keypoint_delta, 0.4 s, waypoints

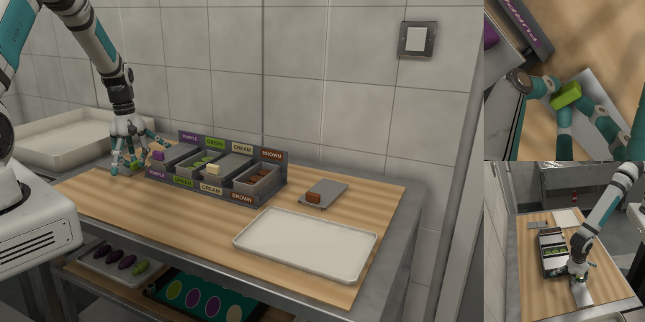R -324 450 1083, 9 99 -5, -86 10 50, 25, tips 0 -21 146, 112 -37 129, 12 17 146, -12 16 147, -113 -37 129. Base. Camera 492, -1 39 92, 100 2 0

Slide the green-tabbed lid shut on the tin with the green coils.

R500504499488502509512498494t500507500i500500500m495494500r505493500l501500500 B500500500
